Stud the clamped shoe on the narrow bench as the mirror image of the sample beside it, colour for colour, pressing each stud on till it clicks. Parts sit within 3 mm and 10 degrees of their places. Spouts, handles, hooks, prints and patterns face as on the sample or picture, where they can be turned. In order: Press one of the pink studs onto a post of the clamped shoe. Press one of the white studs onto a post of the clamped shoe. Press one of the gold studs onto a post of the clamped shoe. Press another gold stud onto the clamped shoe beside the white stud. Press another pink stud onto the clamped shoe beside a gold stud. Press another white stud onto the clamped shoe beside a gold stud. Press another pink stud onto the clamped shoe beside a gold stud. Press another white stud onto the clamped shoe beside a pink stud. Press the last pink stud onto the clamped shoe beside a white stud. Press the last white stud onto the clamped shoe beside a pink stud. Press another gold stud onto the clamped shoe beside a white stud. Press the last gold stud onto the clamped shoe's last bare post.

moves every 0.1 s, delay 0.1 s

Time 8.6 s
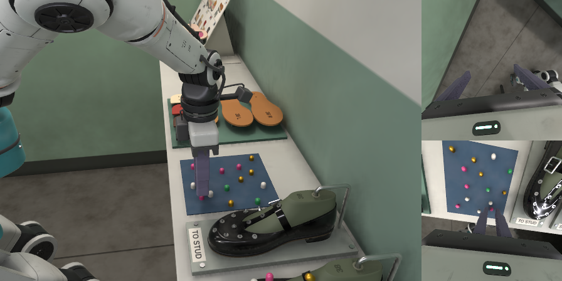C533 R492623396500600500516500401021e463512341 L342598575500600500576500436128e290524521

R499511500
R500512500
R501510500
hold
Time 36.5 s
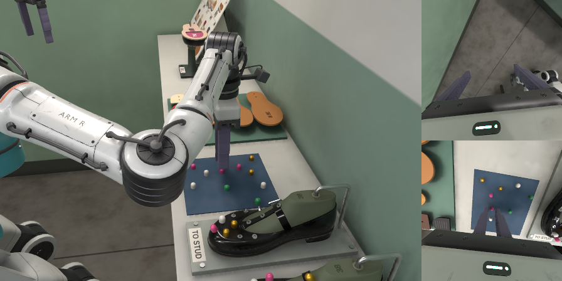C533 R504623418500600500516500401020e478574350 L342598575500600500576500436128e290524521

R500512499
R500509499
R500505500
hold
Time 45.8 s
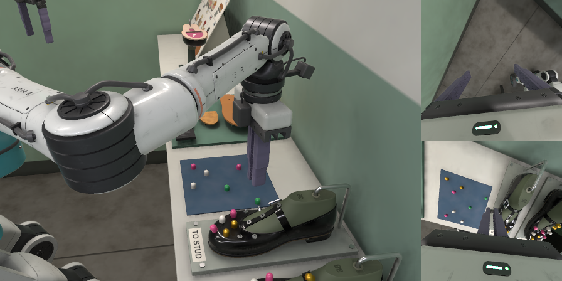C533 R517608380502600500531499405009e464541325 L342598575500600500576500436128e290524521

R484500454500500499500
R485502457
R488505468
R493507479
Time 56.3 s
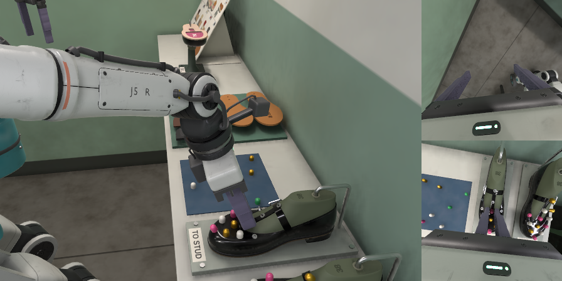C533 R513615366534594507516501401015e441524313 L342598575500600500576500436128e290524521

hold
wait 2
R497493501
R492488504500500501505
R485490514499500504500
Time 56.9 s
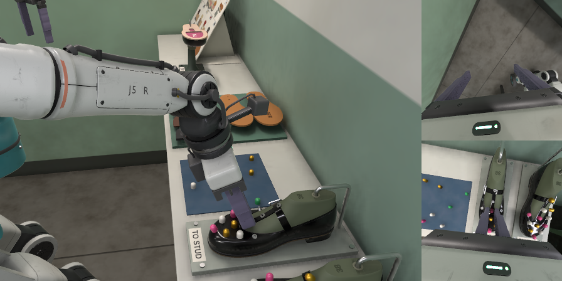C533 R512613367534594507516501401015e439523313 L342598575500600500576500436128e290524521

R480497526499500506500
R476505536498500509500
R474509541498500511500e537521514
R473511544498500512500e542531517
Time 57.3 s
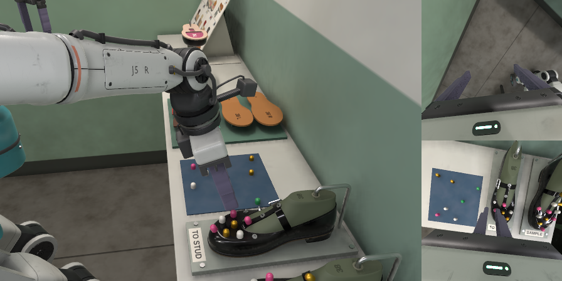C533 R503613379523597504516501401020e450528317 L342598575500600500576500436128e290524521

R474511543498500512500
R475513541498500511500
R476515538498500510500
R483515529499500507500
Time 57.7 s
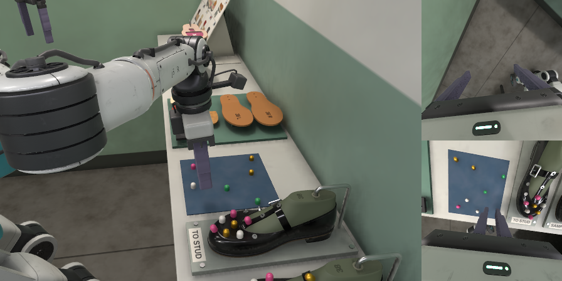C533 R492618398506600501516500401020e468547327 L342598575500600500576500436128e290524521

R489514518499500505500
R494508508
hold
hold
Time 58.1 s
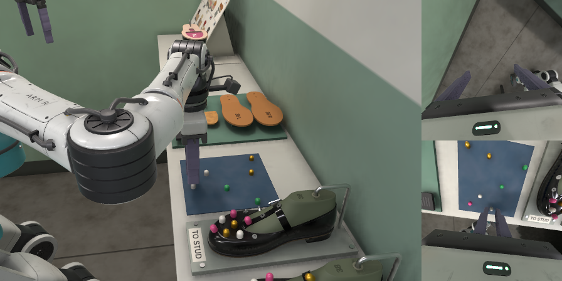C533 R487623405500600499515499401020e471555332 L342598575500600500576500435128e290524521

hold
R500506500
R500511500
R500512500
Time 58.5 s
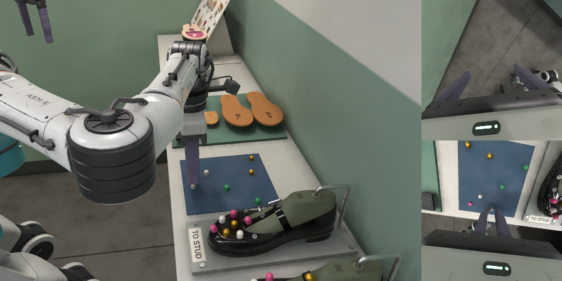C533 R487625405500600500515500401020e471555332 L342598575500600500576500436128e290524521

R500510500
R500506500
hold
hold
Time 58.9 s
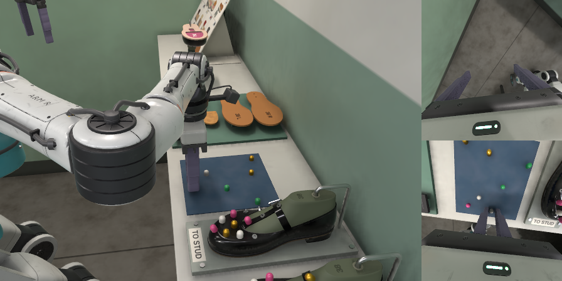C533 R487628405500600500515500401020e471556332 L342598575500600500576500436128e290524521

R500500500500500500479
hold
hold
hold
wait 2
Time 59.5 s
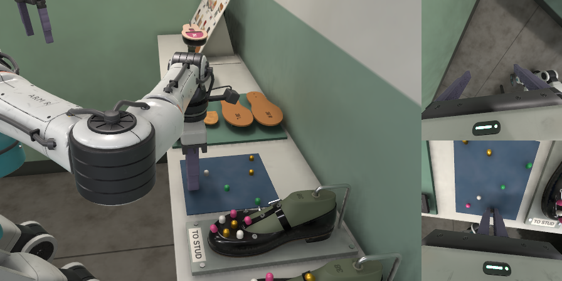C533 R487628405500600500515500401009e471556332 L342598575500600500576500436128e290524521

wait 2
R501493500
R503485498
R509481490497500499500
R516481482494500499500
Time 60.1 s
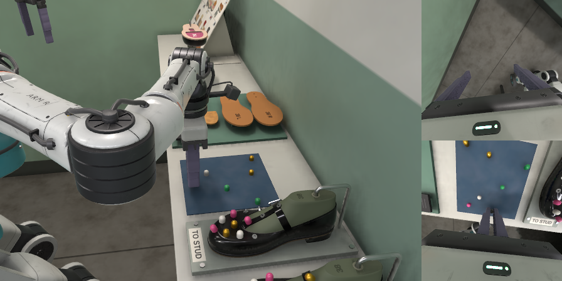C533 R488624404500600499515499401009e471554331 L342598575500600500576500436128e290524521

R523482475491500499500
R528482471489500498500
R529483469488500498500
R529484469488500498500
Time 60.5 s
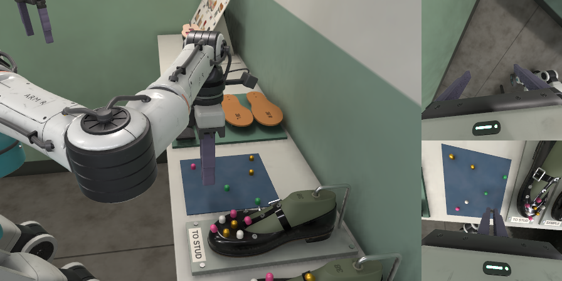C533 R499615392502599485515485402009e472556332 L342598575500600500576500436128e290524521

R528487470488500498500
R526490472490500497500
R519495478493499498500
R512500484495500499500
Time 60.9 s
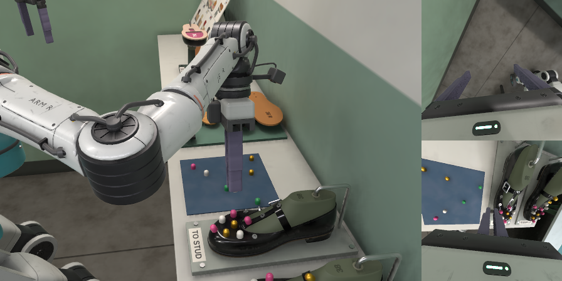C533 R511610380505595470515470406009e473557334 L342598575500600500576500436128e290524521

R507502492
hold
R500500500
hold
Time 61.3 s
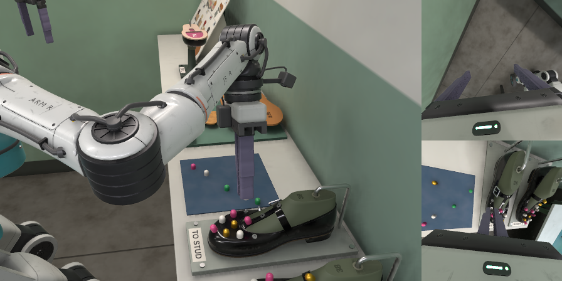C533 R513611377505594467515467407009e473558334 L342598575500600500576500436128e290524521

R500501499
R500506498
R500511496
R500512496
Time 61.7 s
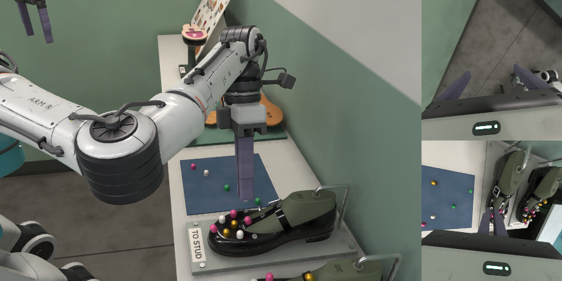C533 R513612376505594467514467407009e472557333 L342598575500600500576500436128e290524521

R500510497
R500508498
R500507498
R501507498
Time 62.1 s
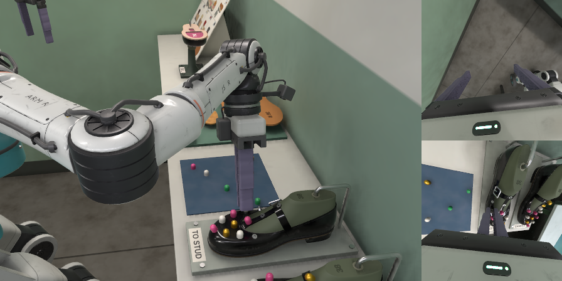C533 R513616375505594467514467407009e471555332 L342598575500600500576500436128e290524521

R501510497500499500500
R501514496
R501516495
R501516495
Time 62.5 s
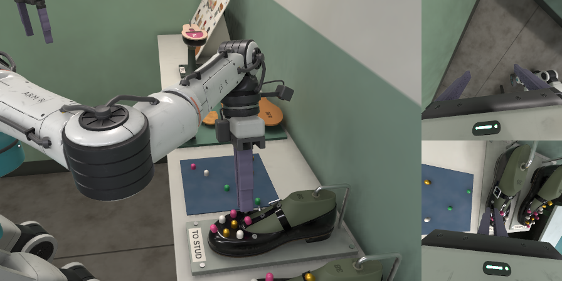C533 R513616375507595468515467407009e471554331 L342599575500600500576500436128e290524521

hold
hold
R500509498499500501510
R500502500499500501506
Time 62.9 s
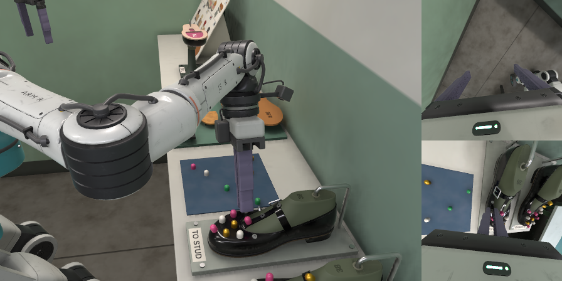C533 R513616375507594468515467407009e471555331 L342599575500600500576500436128e290524521

R500501500
hold
hold
hold
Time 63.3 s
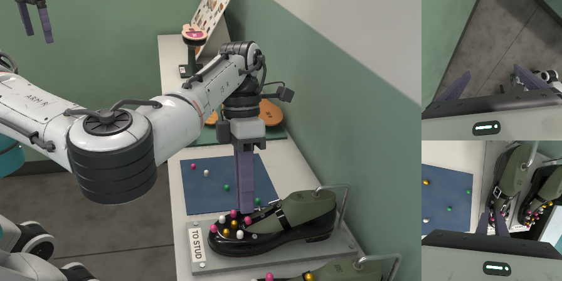C533 R513617374506594467515467407015e471555332 L342598575500600500576500436128e290524521

hold
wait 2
R499493503
R497487508501500501505
R491489519503500501500
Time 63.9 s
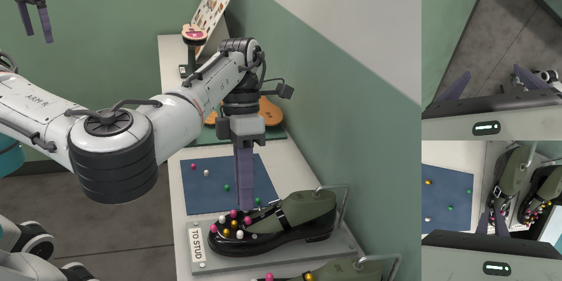C533 R513614376505595468515467407015e472556333 L342598575500600500576500436128e290524521

R485495529505500501500
R480501536506500501500
R478505540508500501500
R477507541509500502500
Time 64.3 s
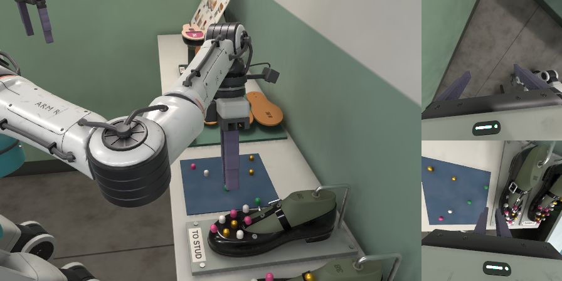C533 R504613391504597477516477404020e475563338 L342598575500600500576500436128e290524521

R476508541510501502500e505510512
R476509542510500502500e505510513
R476509541509500502500e505510513
R477511539508500502500e505509514
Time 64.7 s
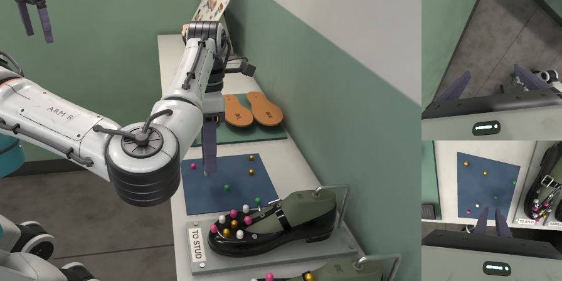C533 R494617410502600491516491402020e477568345 L342598575500600500576500436128e290524521

R480511536508500502500
R485512526506500501500
R490513516504500501500
R495508507
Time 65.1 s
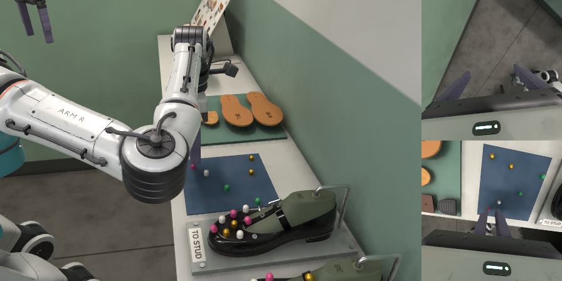C533 R487622422500600499516499401020e479572349 L342598575500600500576500436128e290524521

R499502502
hold
hold
R501506499
R500511499
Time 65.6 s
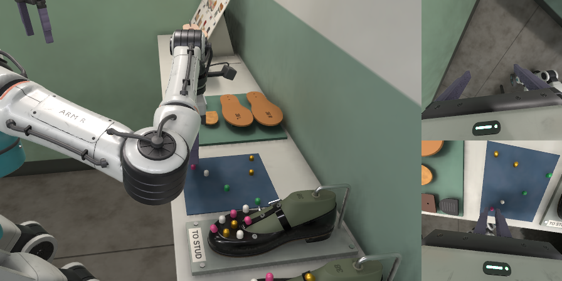C533 R487624422500600500516500401020e478572349 L342598575500600500576500436128e290524521

R500512500
R500509501
R500505500
R500502500
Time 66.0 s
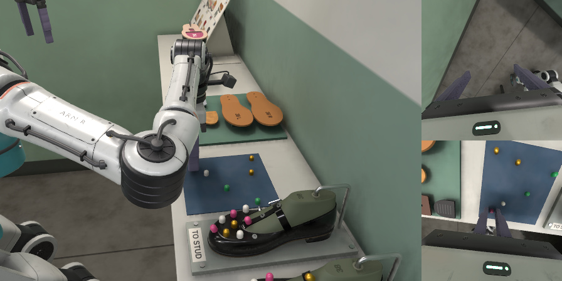C533 R487628422499600500516500401020e478573349 L342598575500600500576500436128e290524521

hold
R500500500500500500479
hold
hold
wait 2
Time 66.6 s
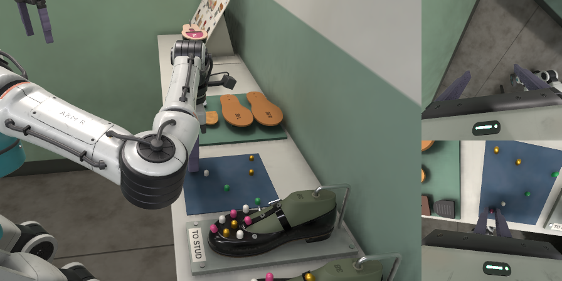C533 R487628422499600500516500401010e478573349 L342598575500600500576500436128e290524521

hold
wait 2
R500491500
R501481498
R504472491502500500500
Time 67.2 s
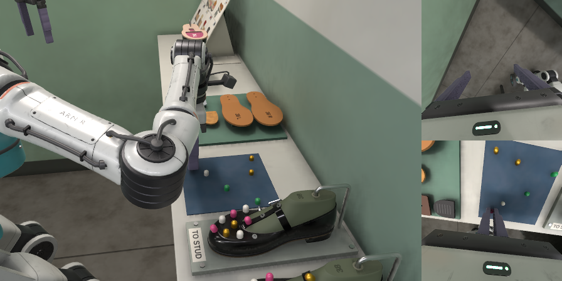C533 R487625422500600500516500401009e478572349 L342598575500600500576500436128e290524521

R508469482504500501500
R513474471505500502500
R517482462505500502500
R519490458506500502500
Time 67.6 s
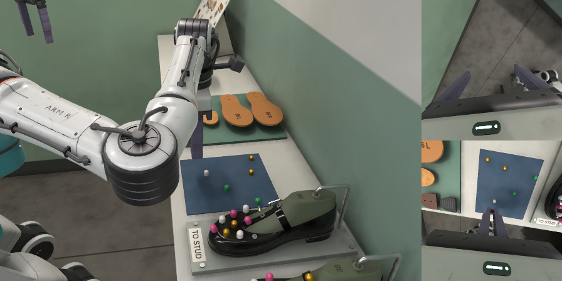C533 R491613412498600506516507401009e473557334 L342598575500600500576500436128e290524521

R520494457507500502500
R521495456507500502500e465450472
R521496455507500502500e469468479
R521497455507500502500
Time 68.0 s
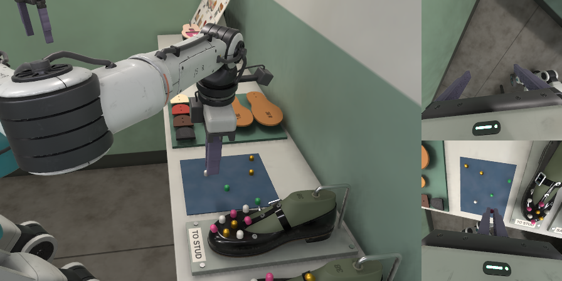C533 R500611393495598517515518403009e458535320 L342598575500600500576500436128e290524521

R520497455506500501500
R520497456506500501500
R520497456506500502500
R519498457505500502500
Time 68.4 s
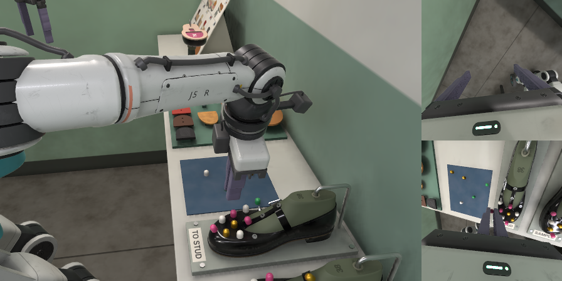C533 R509609373492596528514529405009e450532316 L342598575500600500576500436128e290524521

R518500461504499501500
R514504471502499500500
R509507482501500500500
R504505492
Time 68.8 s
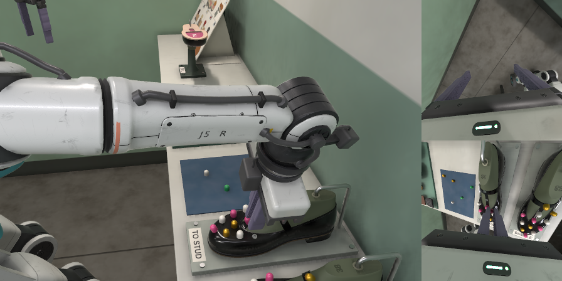C533 R516610358491594534514535407009e451534315 L342598575500600500576500436128e290524521

hold
hold
R499506502
R498511504
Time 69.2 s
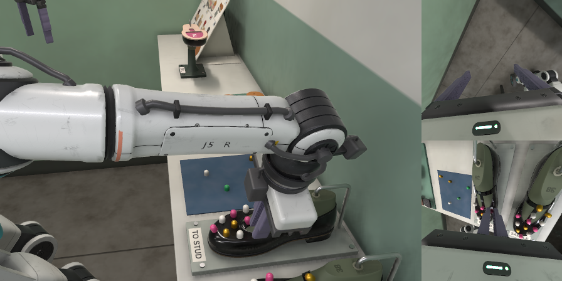C533 R517611357491594534514535407009e451534315 L342598575500600500576500436128e290524521

R498512504
R499509503
R500508503
R499507503
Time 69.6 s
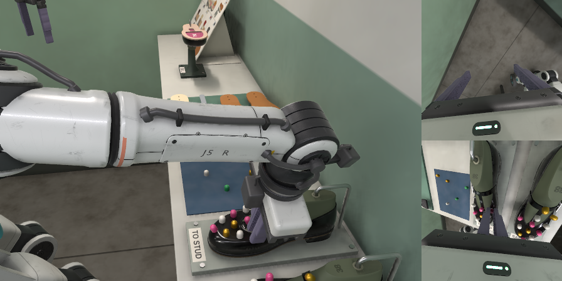C533 R516616358491594534514535407009e452535316 L342598575500600500576500436128e290524521

R499507502
R499510503
R498513505
R498516505
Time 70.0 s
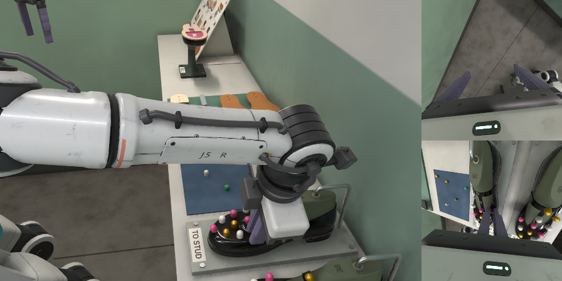C533 R516616358492594534514535407009e452535315 L342598575500600500576500435128e290523521

R498517505
hold
hold
R498516505
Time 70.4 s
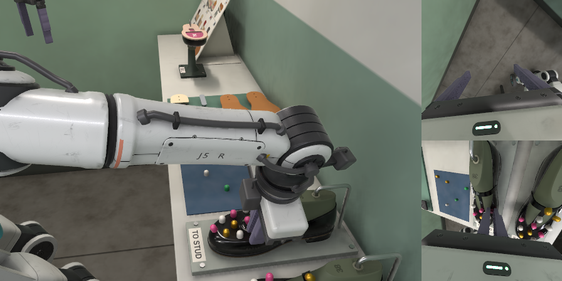C533 R516616359492594534514535407009e452535315 L342599575500600500576500435128e290524521

R498515505499499502510
R499508502499499502506
R500502500
R500501500
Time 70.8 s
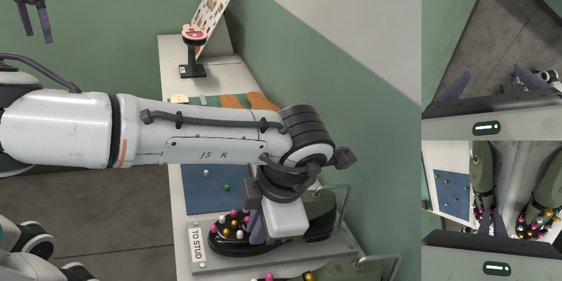C533 R516616359491594534514535407009e452536316 L342599575500600500576500436128e290524521

R500500500
hold
hold
hold
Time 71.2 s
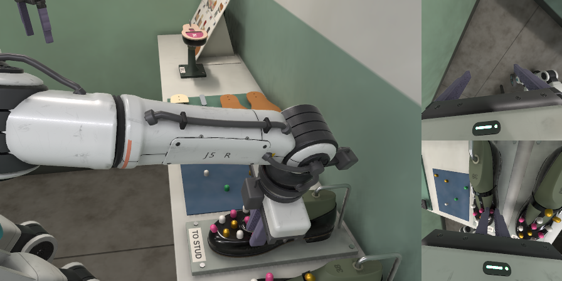C533 R516616359490594533514534407015e452535316 L342598575500600500576500436128e290524521

hold
hold
R500493498
R500486498500500500505
R497484507499500499500
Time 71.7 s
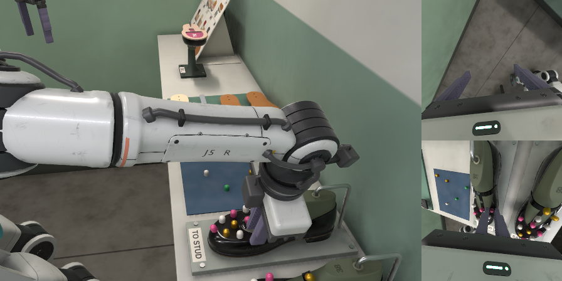C533 R516613358490594533514534407015e452535315 L342598575500600500576500436128e290524521

R493486520497500499500
R488491532496500499500
R485496539495500499500
R484499542494500498500
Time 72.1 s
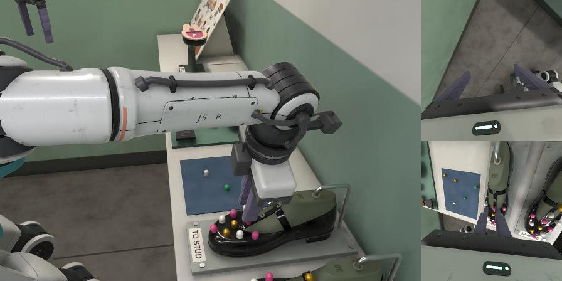C533 R511609371492596527515528405020e452532316 L342598575500600500576500436128e290524521

R484500543493500498500
R484500543493500498500
R484500543494500498500
R484500544494500499500
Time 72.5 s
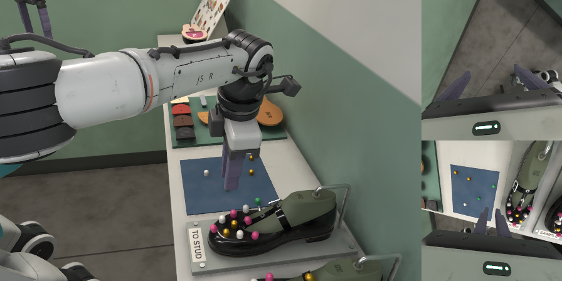C533 R504609390496599516516517403020e459536321 L342598575500600500576500436128e290524521

R484501543493500499500
R485506542493500498500
R486511540494501498500
R488519534495501498500
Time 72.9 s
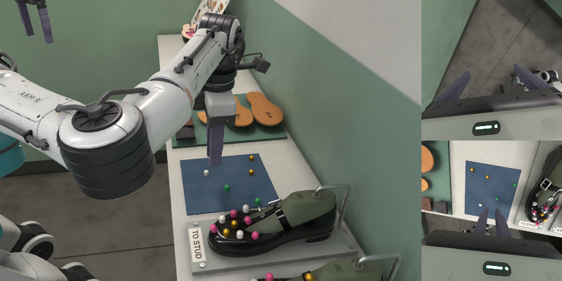C533 R497611409498600506515506401020e474560336 L342598575500600500576500436128e290524521

R490527526495500499500
R494527515496499499500
R498522506
R499512501500500500500
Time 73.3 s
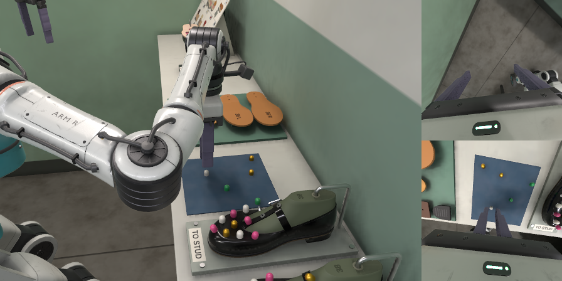C533 R495622416500600500516500401020e477572345 L342598575500600500576500435128e290524521

hold
hold
R500505500
R500511500
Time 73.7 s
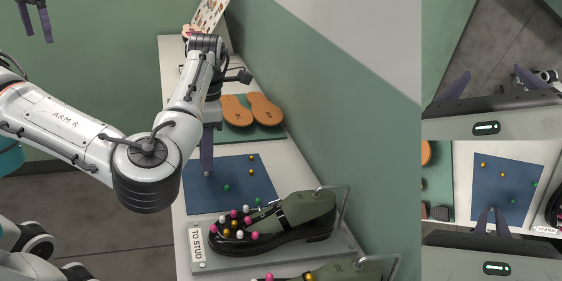C533 R495624416500600500516500401020e477572345 L342598575500600500576500436128e290524521

R500512500
R500510500
hold
hold
